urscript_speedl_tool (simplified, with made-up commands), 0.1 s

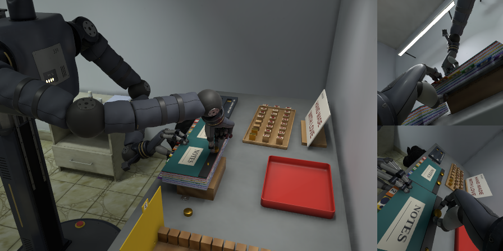R 75 542 926, 0 100 1, 40 0 92, 11, tips 16 29 124, 15 64 125, 7 45 63, -10 43 56, -22 42 51. L -27 585 992, 94 17 -30, -16 99 4, 34, tips 15 -21 124, 24 -71 125, 6 -71 125, -11 -43 55, -22 -42 51. Base. Camera 1433, -1 45 89, 100 2 0

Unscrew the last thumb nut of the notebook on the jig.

right: speedl(in_tool([0.000, 0.000, 0.000, 0.00, 0.00, 0.00]), a=5)
right: rq_move(255)
right: set_thumb([-0.001, -0.016, 0.002])
right: set_index([-0.001, 0.026, 0.010])
right: set_middle([0.000, 0.000, 0.000])
right: set_ring([0.000, 0.000, 0.000])
right: set_little([0.000, 0.000, 0.000])
left: speedl(in_tool([0.000, 0.000, 0.000, 0.00, 0.00, 0.00]), a=5)
left: rq_move(204)
left: set_thumb([0.000, 0.000, 0.000])
left: set_index([0.000, 0.000, 0.000])
left: set_middle([0.000, 0.000, 0.000])
left: set_ring([0.000, 0.000, 0.000])
left: set_little([0.000, 0.000, 0.000])
set_base([0.000, 0.000, 0.00])
